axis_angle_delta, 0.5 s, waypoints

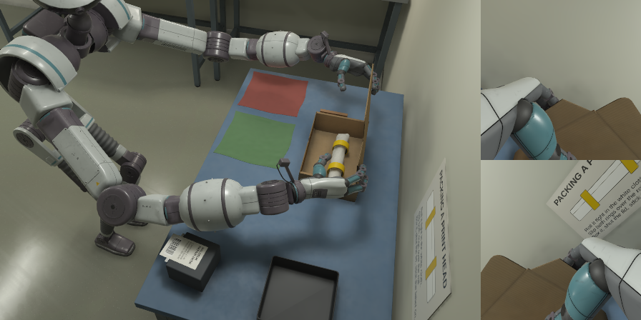R 1050 -155 1051, 26 95 -15, 97 -26 1, 87, tips 21 6 153, 30 110 155, 5 116 155. L 1051 230 1053, 26 -96 -14, -96 -26 0, 87, tips 21 -6 153, 30 -111 155, 6 -116 155. Base. Camera 997 -1006 1939, -20 65 -74, 96 29 0

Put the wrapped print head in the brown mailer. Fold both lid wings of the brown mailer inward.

right position: 2.0 -0.6 0.3; rotation: -0.96 -0.29 -0.04 2.9; gripper: 7.0; thumb: 0.0 1.8 0.0; index: 0.0 0.2 0.0; middle: 0.1 0.1 0.0
left position: 2.1 0.5 0.1; rotation: 0.97 -0.25 0.04 3.1; gripper: 6.9; thumb: 0.0 -1.9 0.0; index: 0.0 -0.2 0.0; middle: 0.0 0.0 0.0
base: 0.0 0.0 0.0
